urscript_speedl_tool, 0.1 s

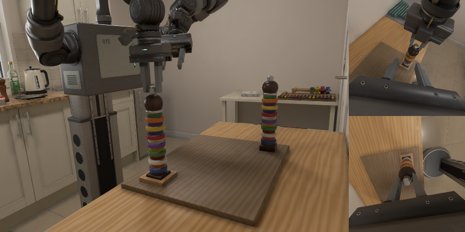R -67 81 724, 0 100 0, -89 0 46, 31. L -11 21 822, -16 70 -70, -97 0 23, 44. Camera 379, -1 22 97, 100 5 0

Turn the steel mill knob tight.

speedl(in_tool([0.005, -0.005, 0.002, -0.01, 0.01, -2.28]), a=5) # right
rq_move(184) # right
speedl(in_tool([0.000, 0.000, 0.000, 0.00, 0.00, 0.00]), a=5) # left
rq_move(153) # left
